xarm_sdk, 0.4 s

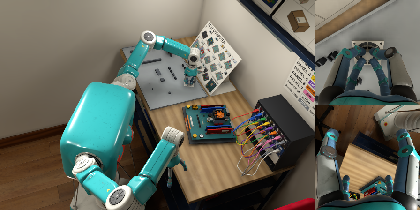R 367 -176 242, 0 -1 -100, -24 97 -1, 126, tips 0 -73 123, 72 0 123, 0 72 123, -72 0 123. L 390 614 24, 0 0 -100, 76 -64 0, 16, tips 0 15 122, 14 0 123, 0 -14 123, -15 0 123. Base. Camera 388 -826 1326, -9 67 -73, 98 19 5
right.set_servo_cartesian([366.7, -176.4, 241.9, -179.7, 0.0, -166.3])
right.set_gripper_position(850)
right.move_thumb(0.0, -72.6, 123.2)
right.move_index(72.4, 0.0, 123.3)
right.move_middle(0.0, 72.4, 123.3)
right.move_ring(-72.4, 0.0, 123.3)
left.set_servo_cartesian([390.3, 613.7, 24.1, -180.0, -0.2, 49.9])
left.set_gripper_position(105)
left.move_thumb(0.0, 14.7, 122.1)
left.move_index(13.9, 0.0, 122.9)
left.move_middle(0.0, -14.3, 122.9)
left.move_ring(-15.1, 0.0, 122.8)
base.move(0.0, 0.0, 0.0)

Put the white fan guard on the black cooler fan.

right.set_servo_cartesian([367.2, -176.3, 241.7, -179.7, 0.0, -166.3])
right.move_ring(-72.3, 0.0, 123.3)
left.set_servo_cartesian([398.1, 601.8, 73.4, -180.0, -0.1, 50.3])
left.set_gripper_position(4)
left.move_thumb(0.0, 0.8, 114.3)
left.move_index(-8.5, 0.0, 109.3)
left.move_middle(0.0, 8.1, 109.4)
left.move_ring(8.0, 0.0, 109.1)
base.move(0.0, 0.1, 0.0)
